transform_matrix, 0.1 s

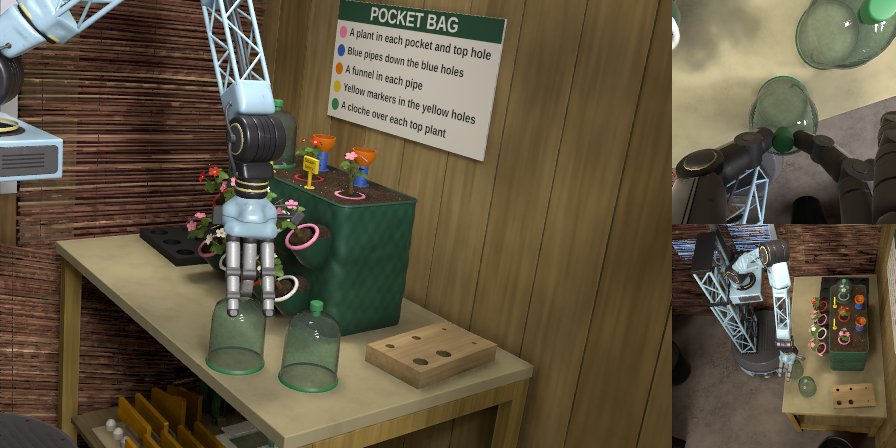R 337 -514 153, 0 0 -100, -48 -88 0, 18, tips 0 -23 175, 30 108 170, 0 19 178, -30 105 172. Camera -540 -1615 682, 68 68 -27, 72 -68 11
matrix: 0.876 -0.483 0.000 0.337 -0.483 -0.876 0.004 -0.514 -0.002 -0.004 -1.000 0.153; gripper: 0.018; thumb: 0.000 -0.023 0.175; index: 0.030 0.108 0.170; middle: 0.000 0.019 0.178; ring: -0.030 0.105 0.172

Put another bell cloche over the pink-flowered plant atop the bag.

matrix: 0.876 -0.483 0.000 0.337 -0.483 -0.876 0.004 -0.515 -0.002 -0.004 -1.000 0.161; gripper: 0.003; thumb: 0.000 -0.010 0.172; index: 0.030 0.109 0.170; middle: 0.000 0.000 0.170; ring: -0.030 0.109 0.169
